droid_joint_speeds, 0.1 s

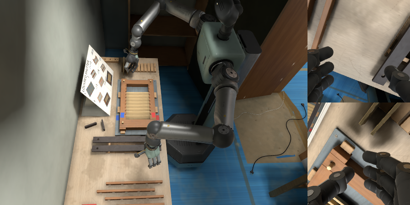R joints 96 43 -112 102 -58 -3 -75, 565 -191 101, 17 16 -97, -72 -66 -23, 12, tips 0 -15 144, 23 14 147, 0 14 146, -23 14 146. L joints 106 76 -115 97 -80 3 -138, 454 505 136, 0 -1 -100, 36 -93 1, 72, tips 0 46 145, 23 -44 147, 0 -44 146, -23 -44 147. Torso joints 768. Base. Camera 565 969 1289, -11 -58 -81, -99 7 9

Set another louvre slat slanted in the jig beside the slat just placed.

[-0.01, -0.06, 0.02, -0.44, -0.44, 0.23, 0.66, 0.90, 0.000, 0.000, 0.000, 0.000, 0.000, 0.000, 0.000, 0.000, 0.000, 0.000, 0.000, 0.000, 0.00, 0.00, 0.00, -0.01, 0.00, 0.00, 0.00, 0.43, 0.000, 0.000, 0.000, 0.000, 0.000, 0.000, 0.000, 0.000, 0.000, 0.000, 0.000, 0.000, 0.000, 0.000, 0.000, 0.00]
